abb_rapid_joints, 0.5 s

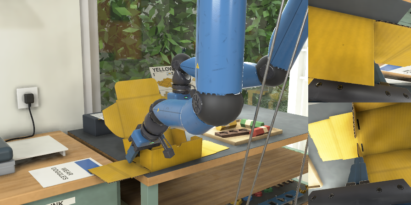R joints -13 15 82 0 -97 15, 520 -114 949, 1 0 -100, 3 100 0, 0. L joints -20 -7 89 -16 -45 26, 500 106 888, 63 -2 -77, 4 100 0, 38. Torso joints 845. Base. Camera -390 766 1283, 76 -63 -19, -64 -77 -1
T_ROB_R: MoveAbsJ [-13.0,15.0,82.3,0.1,-96.6,15.0], vmax, fine, tool0;
T_ROB_R: g_MoveTo 0.0;
T_ROB_L: MoveAbsJ [-20.5,-7.4,88.8,-16.3,-44.8,25.9], vmax, fine, tool0;
T_ROB_L: g_MoveTo 38.0;
Set_torso [845.1];
Set_base [0.0,0.0,0.0];

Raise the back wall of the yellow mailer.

T_ROB_R: MoveAbsJ [-13.6,12.1,83.4,0.2,-95.5,15.7], vmax, fine, tool0;
T_ROB_L: MoveAbsJ [-20.5,-7.1,87.5,-17.3,-43.6,26.8], vmax, fine, tool0;
